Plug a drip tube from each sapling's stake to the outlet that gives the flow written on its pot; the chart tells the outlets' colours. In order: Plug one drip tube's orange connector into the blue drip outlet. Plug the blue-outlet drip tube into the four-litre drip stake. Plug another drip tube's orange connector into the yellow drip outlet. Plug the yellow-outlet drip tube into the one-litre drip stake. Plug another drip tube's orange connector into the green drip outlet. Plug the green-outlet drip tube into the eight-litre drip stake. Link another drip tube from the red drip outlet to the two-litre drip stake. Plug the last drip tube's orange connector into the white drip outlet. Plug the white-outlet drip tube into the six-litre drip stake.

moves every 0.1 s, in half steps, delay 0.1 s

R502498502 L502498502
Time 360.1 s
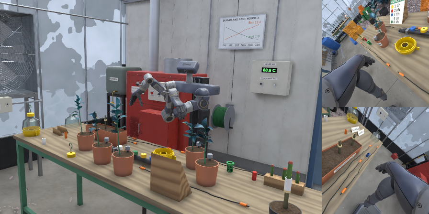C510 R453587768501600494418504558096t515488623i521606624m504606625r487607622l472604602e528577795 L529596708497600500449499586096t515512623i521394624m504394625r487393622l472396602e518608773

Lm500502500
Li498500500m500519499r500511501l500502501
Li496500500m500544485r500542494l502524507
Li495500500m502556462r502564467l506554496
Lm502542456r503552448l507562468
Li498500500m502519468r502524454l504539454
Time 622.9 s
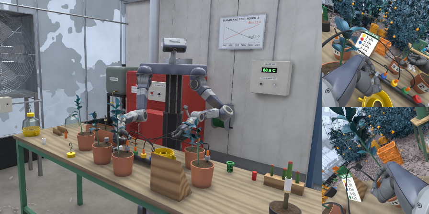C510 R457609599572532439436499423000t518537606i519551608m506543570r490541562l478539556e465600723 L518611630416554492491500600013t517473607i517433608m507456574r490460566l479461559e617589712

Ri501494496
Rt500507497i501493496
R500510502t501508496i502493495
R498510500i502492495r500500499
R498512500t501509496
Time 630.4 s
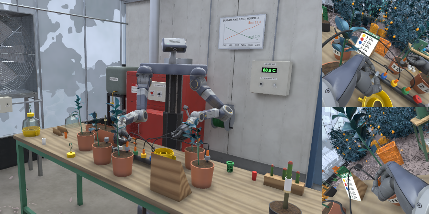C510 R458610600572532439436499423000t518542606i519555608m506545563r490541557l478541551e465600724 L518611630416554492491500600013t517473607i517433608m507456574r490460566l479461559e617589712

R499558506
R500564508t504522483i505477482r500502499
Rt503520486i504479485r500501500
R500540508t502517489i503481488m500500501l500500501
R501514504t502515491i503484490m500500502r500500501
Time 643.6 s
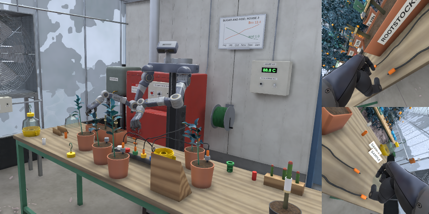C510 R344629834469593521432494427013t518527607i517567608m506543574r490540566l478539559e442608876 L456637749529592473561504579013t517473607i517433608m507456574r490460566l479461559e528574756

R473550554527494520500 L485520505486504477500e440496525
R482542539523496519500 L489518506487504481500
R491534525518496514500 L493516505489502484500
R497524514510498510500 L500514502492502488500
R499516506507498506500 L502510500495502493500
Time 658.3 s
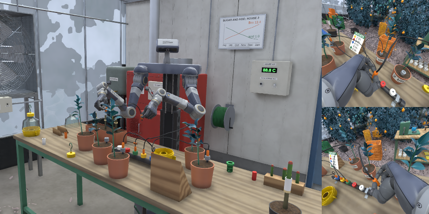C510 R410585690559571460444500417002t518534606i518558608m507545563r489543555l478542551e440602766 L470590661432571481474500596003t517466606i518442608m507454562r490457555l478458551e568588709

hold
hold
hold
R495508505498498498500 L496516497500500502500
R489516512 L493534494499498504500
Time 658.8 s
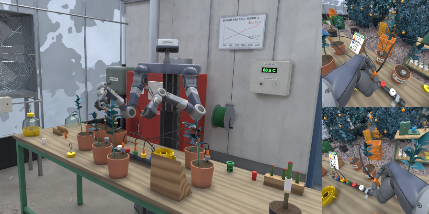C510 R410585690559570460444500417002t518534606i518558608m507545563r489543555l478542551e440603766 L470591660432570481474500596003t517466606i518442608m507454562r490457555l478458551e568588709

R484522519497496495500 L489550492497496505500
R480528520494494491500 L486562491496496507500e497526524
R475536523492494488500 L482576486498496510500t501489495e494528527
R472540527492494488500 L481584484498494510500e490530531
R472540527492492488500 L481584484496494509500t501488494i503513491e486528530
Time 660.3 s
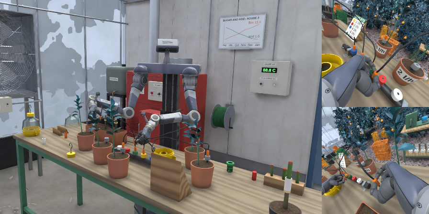C510 R398603701574555461453500412002t518534606i518558608m507545563r489543555l478542551e437605773 L460629652424559472465500594003t517466606i520442607m507454562r490457555l478458550e562601722

L500498500
L483498494502500502500
L464500487501500504500
L456502485501500504500
L460506486503500505500
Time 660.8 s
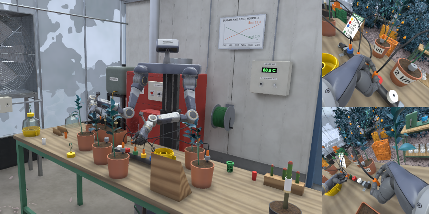C510 R398603701574555461453500412002t518534606i518558608m507545563r489543555l478542551e437605773 L453629650423558472465498594003t517466606i520442607m507454562r490457555l478458550e556598719

L473508491
L489508496500500502500
L498504500500500502500
L502500502
hold
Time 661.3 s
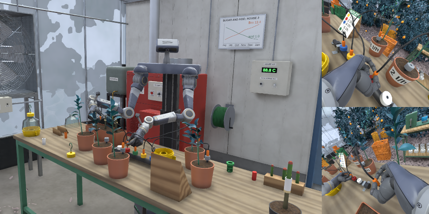C510 R398603701574555461453500412002t518534606i518558608m507545563r489543555l478542551e437605773 L449631648422556473466497594003t517466606i520442607m507454562r490457555l478458550e551597718

hold
L502502502502500500500
L504506503
L504508501
L504510503
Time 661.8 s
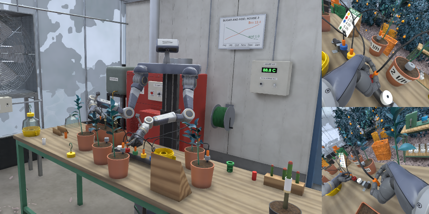C510 R398603701574555461453500412002t518534606i518558608m507545563r489543555l478542551e437605773 L449632648422556474465496594003t517466606i520442607m507454562r490457555l478458550e551597718

L501514504
L503520505500500498500e496498497
L504518503t502486494i501514491l501500501
L504512503t503484492i502516489
Lt502481490i502518487
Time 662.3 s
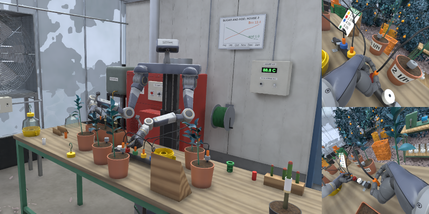C510 R398603702574555461453500412002t518534606i518558608m507545563r489543555l478542551e437605773 L449634648422557474466496594003t518466606i520442607m507454562r490457555l478458550e551597718

Lt503479488i503520485
L501508504502500500500t502477486i505522483
Lt502476485i505523482
hold
Lt501479488i504520486
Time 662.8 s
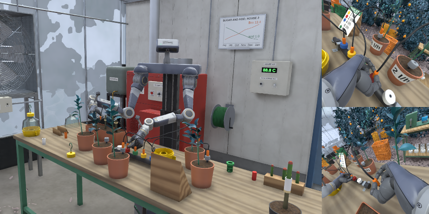C510 R398603701574555461453500412002t518534606i518558608m507545563r489543555l478542551e437605772 L449635648422557474466496594003t520466606i519442607m507454562r490457555l478458551e551597718

L501506504t500491496i501509495
L501504504t500501500i501500500
L501504504t500502500i500498500
Lt500504500i500497500
Lt500505502i500496500
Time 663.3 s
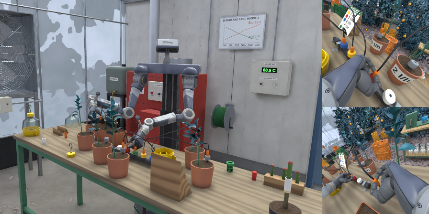C510 R398603701574555461453500412002t518534606i518558608m507545563r489543555l478542551e437605773 L449635648422557474466496594006t520468606i519440607m507454562r490457555l478458551e551597718

Lt499504500i499494500m500501504r500502504l500502503
L502490502498500500500t498502500m500501506
L502482502r500502507l501502506
L500480502496500499500m500500506r500500504l500500504
L500480502496500499500m500500505r500500504l500500503
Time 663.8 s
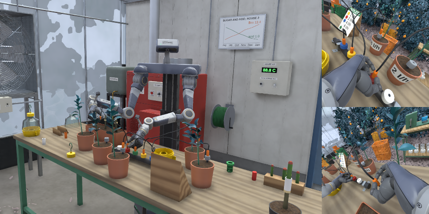C510 R398603701574555461453500412002t518534606i518558608m507545563r489543555l478542551e437605773 L449633649422557473466497594012t518472607i518434607m507455569r490459562l478460556e551597718

L500480502496500499500m500501505r500500502l500500502
L500480502496500499500r500500502
L500486502m500501502r500500502
Ll501500501
Lr500501501
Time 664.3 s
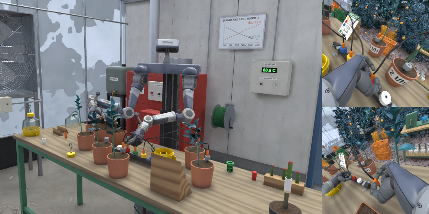C510 R398603701574555461453500412002t518534606i518558608m507545563r489543555l478542551e437605773 L448629649423557472466500594012t518472607i518434607m507457574r490459565l479460558e551597717

Lr500501501
Lt500497500i500502500l500501501
L504498501t500495500i500504501
L506496499i500504501
L506496501498500500500i501505500
Li501506500
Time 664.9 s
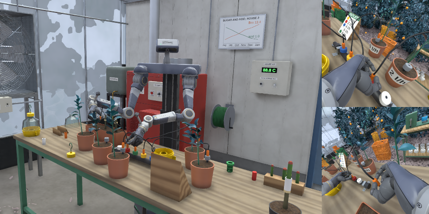C510 R398603701574555461453500412002t518534606i518558608m507545563r489543555l478542551e437605773 L449629648423557472466500594006t518468607i518438608m507457574r490460566l479461559e552597717

Lt500499500i501506500
Lt500498500i500505500
Lt500497500i501505500
Lt500497500i501505500
Lt500497500i501505499
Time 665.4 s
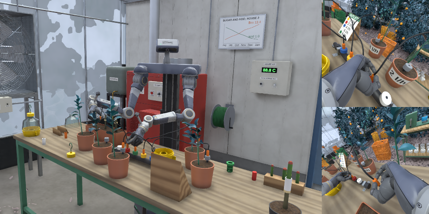C510 R398603701574555461453500412002t518534606i518558608m507545563r489543555l478542551e437605773 L449629648423557471466501594000t518465607i519445608m507457574r490460566l479461559e552597717

Lt500497499i500505498
Lt499496499i500506498
Lt500495499i500501499
Lt500493496i501507495m500500499r500500499
Lt502483489i504516488m500500497r500500497l501499498
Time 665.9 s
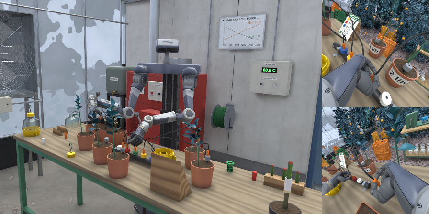C510 R398603701574555461453500412002t518534606i518558608m507545563r489543555l478542551e437605773 L449629649423557471466501594000t518463607i519447609m507457574r490460566l479461559e552597717

Lt504476482i506524480
Lt504475481i506524479m500500497r500500497l501499497
L502500502m500500497r500500497
L500506502t503476482i506523480m500500497l500500498
L499512504m500500497r500500497l500500498
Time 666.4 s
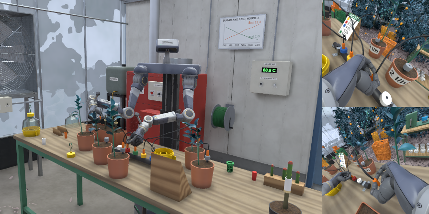C510 R398603701574555461453500412002t517534606i518558608m507545563r489543555l478542551e437605773 L449629648423557471466501594000t519461605i519449607m507457569r490460561l479460556e551597718

L501518504t502478485i505521483m500500497l500500498
L503522505t503476483i506523481m500500497r500500497l500499498
Lm500500497r500499497l500499498
L504522503m500500497l500499498
Lm500499498l500499498
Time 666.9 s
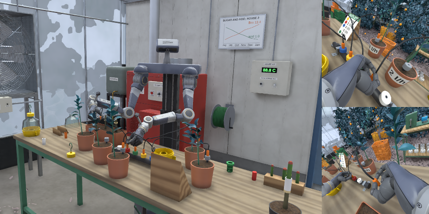C510 R398603702574555461453500412002t517534606i518558608m507545563r489543555l478542551e437605773 L448630649422556471466501594000t519461605i519449607m507457565r490459558l478459553e551597718

Lm500499498r499499499
Lm500499499l500499499
Lr500499499
Lr500498499
L507528504
L507536504e498500502
L507546504
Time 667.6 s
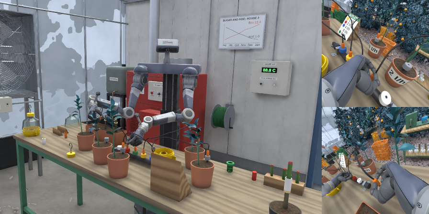C510 R398603702574555461453500412002t517534606i518558608m507545563r489543555l478542551e437605772 L448631649422556471466501594000t519461605i519449607m507455563r490457556l478458551e551597718

L509552506
L511556508
L511552508i505522483
L507530506
L506506501
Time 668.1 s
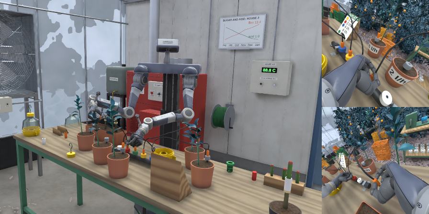C510 R398603702574555461453500412002t517534606i518558608m507545563r489543555l478542551e437605772 L448631648422555471466502594000t519461604i520449606m507455563r490457556l478458551e550596718

L504502501
L504502501502498500500i505522482
Rt501510495i503488492
hold
hold
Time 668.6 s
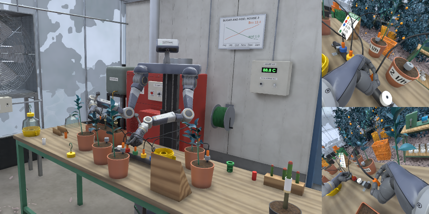C510 R398603701574555461453500412002t517534606i518558608m507545563r489543555l478542551e437605773 L448631648423557471465501594000t519461605i519449607m507455563r490457556l478458551e550597718

Lt502482487i504517486m500500502r500501501l501501501
Lt500496498i501502496m500501506r500502504l501502504
Lt498509500i498487500m500502508r500501506l501502507
Lt499513502i498484501m499500506r500502508l500501504
Lt498514502i497484501m499500506
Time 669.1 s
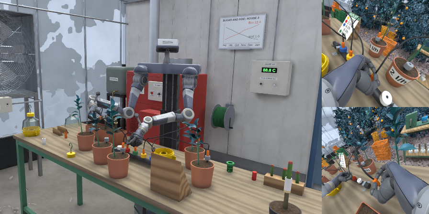C510 R398603702574555461453500412002t517534606i518558608m507545563r489543555l478542551e437605773 L448631648423557471465501594000t518464605i519443606m507457569r490459561l479460556e550597718

L502500500t499507501i498492501l500500502
Lt500501500i500499500m500500503r500500502
hold
hold
Li500501500l500501501
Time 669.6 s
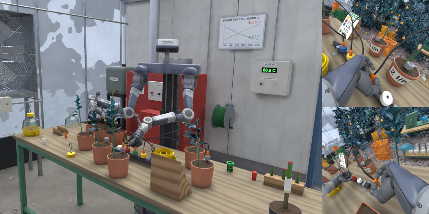C510 R398603701574555461453500412002t517534606i518558608m507545563r489543555l478542551e437605773 L448631648423557471465500594014t517473607i517433608m506457574r490460566l478460559e550597718

hold
hold
L507496504
L515492507l501500500
L526488511
L532486513e531508506
